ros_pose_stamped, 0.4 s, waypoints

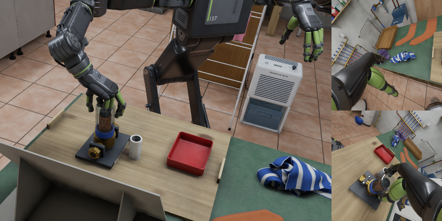R 398 -582 163, 0 1 -100, 53 85 1, 63, tips 15 8 124, 24 86 125, 6 86 125, -10 41 63, -22 40 57. L 506 -11 363, 0 0 -100, -100 0 0, 96, tips 15 12 123, 21 -106 124, 4 -106 125, -13 -107 122, -28 -104 102. Base. Camera 1204 -846 777, -71 41 -57, 42 90 12
right_pose: {position: {x: 0.3980, y: -0.5822, z: 0.1634}, orientation: {x: -0.274, y: -0.962, z: -0.004, w: 0.001}}
right_gripper: {position: 0.0632}
right_thumb: {thumb_x: 0.0149, thumb_y: 0.0076, thumb_z: 0.1242}
right_index: {index_x: 0.0241, index_y: 0.0857, index_z: 0.1254}
right_middle: {middle_x: 0.0064, middle_y: 0.0860, middle_z: 0.1251}
right_ring: {ring_x: -0.0099, ring_y: 0.0410, ring_z: 0.0627}
right_little: {little_x: -0.0219, little_y: 0.0398, little_z: 0.0568}
left_pose: {position: {x: 0.5058, y: -0.0114, z: 0.3629}, orientation: {x: 0.707, y: -0.707, z: -0.002, w: 0.001}}
left_gripper: {position: 0.0960}
left_thumb: {thumb_x: 0.0150, thumb_y: 0.0120, thumb_z: 0.1231}
left_index: {index_x: 0.0211, index_y: -0.1056, index_z: 0.1242}
left_middle: {middle_x: 0.0040, middle_y: -0.1062, middle_z: 0.1253}
left_ring: {ring_x: -0.0126, ring_y: -0.1069, ring_z: 0.1215}
left_little: {little_x: -0.0281, little_y: -0.1044, little_z: 0.1022}
base: {forward: 0.0000, left: 0.0000, turn_left: 0.000}

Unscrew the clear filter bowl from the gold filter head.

right_pose: {position: {x: 0.3967, y: -0.5793, z: 0.1649}, orientation: {x: -0.611, y: -0.791, z: -0.011, w: 0.001}}
right_gripper: {position: 0.0630}
right_thumb: {thumb_x: 0.0145, thumb_y: 0.0071, thumb_z: 0.1242}
right_index: {index_x: 0.0241, index_y: 0.0860, index_z: 0.1249}
right_middle: {middle_x: 0.0064, middle_y: 0.0862, middle_z: 0.1249}
right_ring: {ring_x: -0.0099, ring_y: 0.0409, ring_z: 0.0655}
right_little: {little_x: -0.0208, little_y: 0.0395, little_z: 0.0585}
left_pose: {position: {x: 0.5044, y: -0.0117, z: 0.3637}, orientation: {x: 0.707, y: -0.707, z: -0.002, w: 0.000}}
base: {forward: 0.0000, left: 0.0001, turn_left: -0.001}
